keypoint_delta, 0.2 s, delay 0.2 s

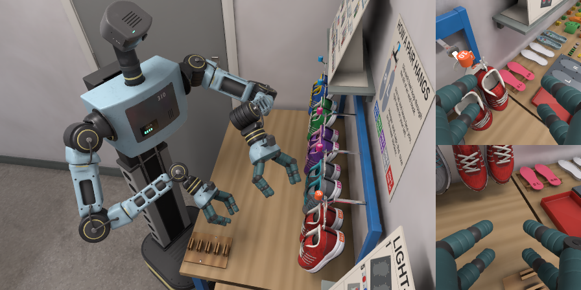R -64 875 602, 70 55 -45, -54 0 -84, 31, tips 19 -24 131, 19 24 131, -19 24 131, -19 -24 131. L 96 673 550, 38 55 -74, -90 1 -44, 68, tips 18 43 131, 19 -42 131, -19 -42 131, -19 42 131. Base. Camera 1835, -8 67 73, 99 12 0

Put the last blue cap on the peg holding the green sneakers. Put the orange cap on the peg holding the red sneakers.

R500500500502500503497500496t500500500i500500500m500500500r500500500 L428528504495502499504502503t500501500i500499500m500499500r500501500 B500500500
